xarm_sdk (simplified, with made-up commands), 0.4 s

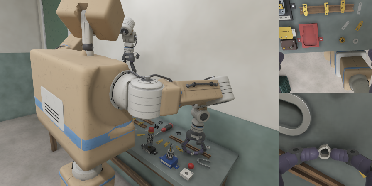R 455 -266 4, 0 0 -100, -57 82 0, 15, tips 0 -17 130, 0 14 130. L 400 205 326, 0 0 -100, 0 -100 0, 126, tips 0 75 146, 0 -74 147. Base. Camera -294 -555 569, 69 65 -32, 70 -71 7
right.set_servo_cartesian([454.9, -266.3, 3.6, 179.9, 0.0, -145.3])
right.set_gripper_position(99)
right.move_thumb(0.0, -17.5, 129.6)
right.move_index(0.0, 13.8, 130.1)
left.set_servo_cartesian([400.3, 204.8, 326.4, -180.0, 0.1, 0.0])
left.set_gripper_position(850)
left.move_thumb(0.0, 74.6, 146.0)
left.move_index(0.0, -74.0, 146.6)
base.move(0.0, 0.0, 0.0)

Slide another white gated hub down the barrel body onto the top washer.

right.set_servo_cartesian([453.9, -265.8, 79.0, 179.9, 0.0, -145.3])
right.set_gripper_position(1)
right.move_thumb(0.0, -14.9, 128.7)
right.move_index(0.0, 10.0, 128.1)
left.set_servo_cartesian([400.0, 204.7, 326.7, -180.0, 0.1, 0.0])
base.move(-0.1, 0.0, 0.0)
